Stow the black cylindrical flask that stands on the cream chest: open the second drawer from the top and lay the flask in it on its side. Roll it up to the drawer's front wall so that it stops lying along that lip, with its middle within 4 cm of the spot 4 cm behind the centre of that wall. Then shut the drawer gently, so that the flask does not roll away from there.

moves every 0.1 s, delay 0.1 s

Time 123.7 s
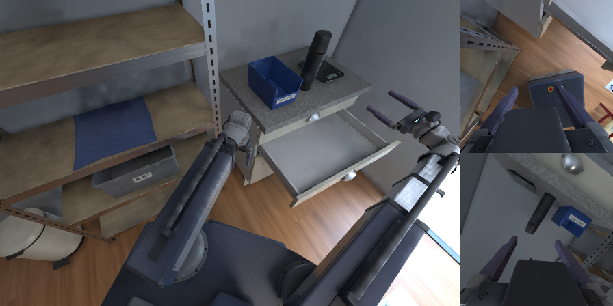C556 R636613394454501589416533456080e646612322 L509675359500600500591500458080e499612337

R468498559489500523500
R468498559491500518500
R469498560494500513500
R469498560496500508500
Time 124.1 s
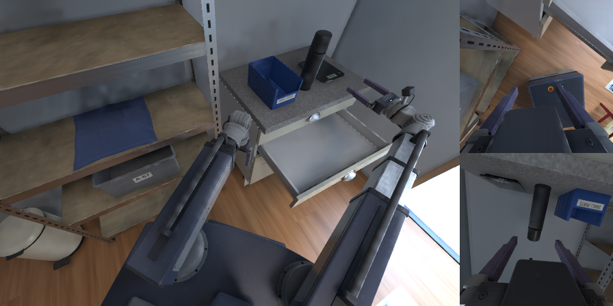C556 R624613417454500589411505454080e637612343 L509675359500600500591500458080e499612337

R469499559498500505500
R471499554
R474499548
R481499537
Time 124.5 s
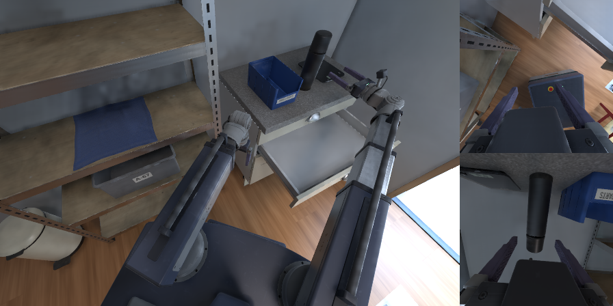C556 R613613438454500589411500454080e628612362 L509675359500600500591500458080e499612336

R486499526
R493499513
hold
hold
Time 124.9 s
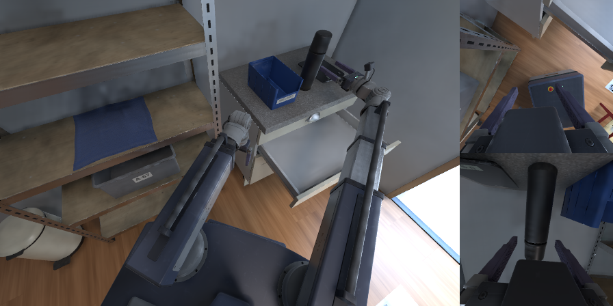C556 R610613445454500589411500454080e625612369 L509675359500600499591500458080e499612336

R500499499
hold
hold
hold
R500499499
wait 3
R495499506
R491499514
R486499522
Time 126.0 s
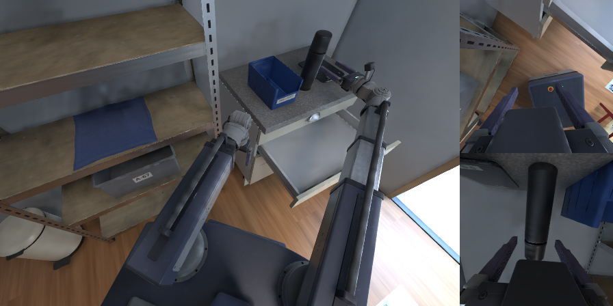C556 R609612446454500589411500454080e624612371 L509675359500600500591500458080e499612337

R486499525500501500500
R485499526
R486499526
R486499526
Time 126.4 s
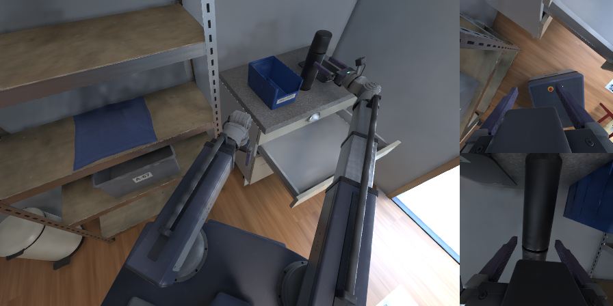C556 R603613456454500589411500454080e620612380 L509675359500600499591500458080e499612336

R486499526
R487499523
R489499519
R494499511
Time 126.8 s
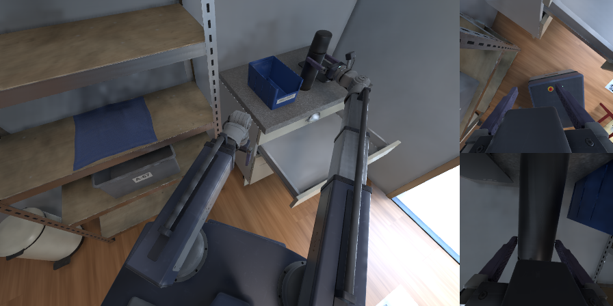C556 R598613466454500589411500454080e616612388 L509675359500600499591500458080e499612336

hold
hold
R500498499500500500460
R500499500500500500460
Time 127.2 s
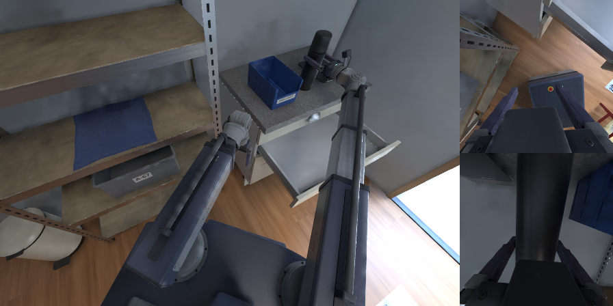C556 R597613468454500589411500454080e615612389 L509675359500600499591500458080e499612336

R500499500500500500460
R500499500500500500460
R499499500500500500490
R499499500500500500490
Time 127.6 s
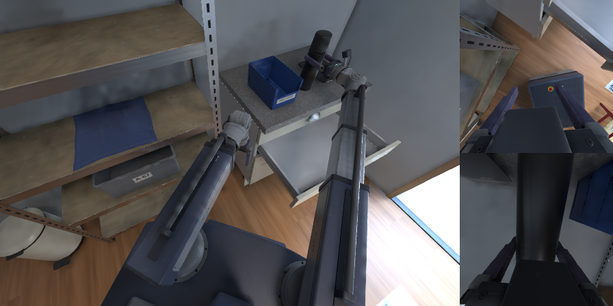C556 R597613468455500589411500455073e615612389 L509675359500600499591500458080e499612336

R499499500500500500490
hold
hold
hold
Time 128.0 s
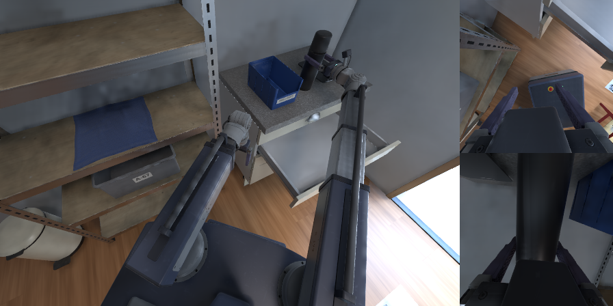C556 R597613468455500589411500455073e615612390 L509675359500600499591500458080e499612337

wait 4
R499496499 L500497500
R499491499e500492500 L500491500e500492500
R500483499e501486500 L500485500e500486500
R500480499e501484501 L499482499e499484500
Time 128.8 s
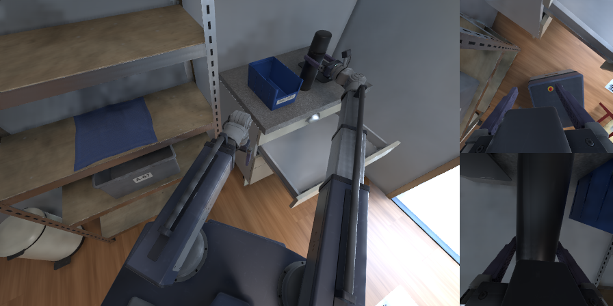C556 R597613468454500589411500454073e615612389 L509675359500600499591500458080e499612336

R500485499501500500500e501489501 L499487499e499489500
hold
hold
hold
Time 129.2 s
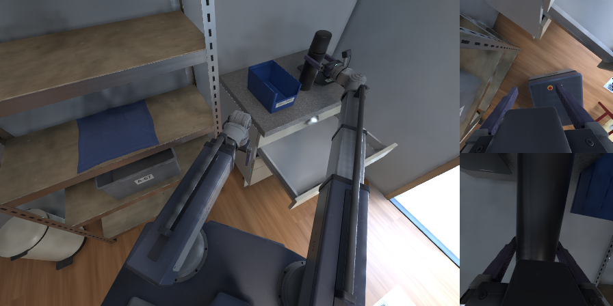C556 R597613468454500589411500454073e615612389 L509675359500600499591500458080e499612336

L500499499
hold
R501497497
R505497489
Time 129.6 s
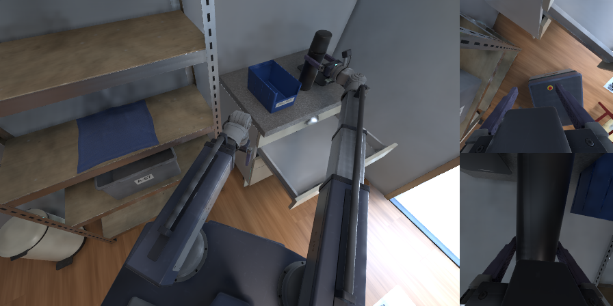C556 R597613468454500589411500454073e615612389 L509675359500600499591500458080e499612336

R510497479
R516498467
R520498458500499500500
R524497451
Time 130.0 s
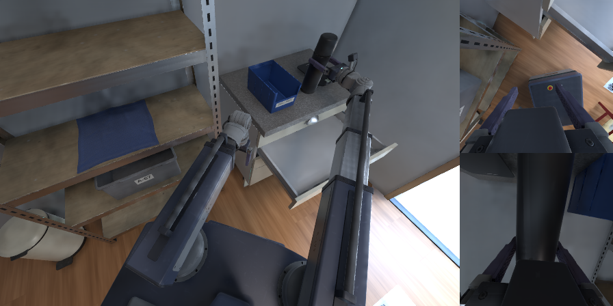C556 R603613457454500589411500454073e620612379 L509675359500600499591500458080e499612336

R526497448
R527498445
R527499445500501499500
R527501446499501499500
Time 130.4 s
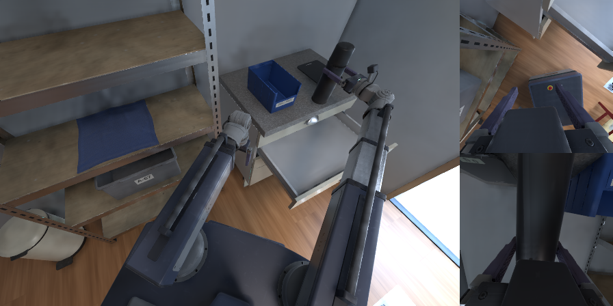C556 R613613436454500589411500454073e628612360 L509675359500600499591500458080e499612336

R526506449497499498500
R523517456493495495500
R517528465489491492500
R512535471486490490500
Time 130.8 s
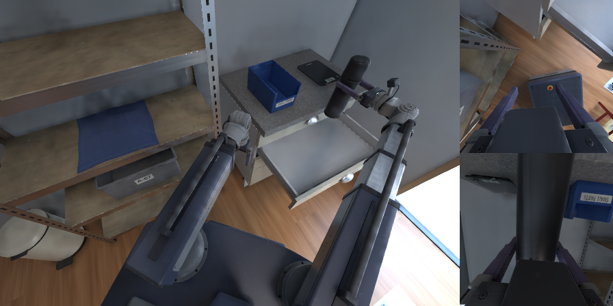C556 R622619419450511586414501449073e637612346 L509675359500600499591500458080e499612336

R507537474485490490500
R502538475484491490500
R500538476484491489500
R497537478485490488500
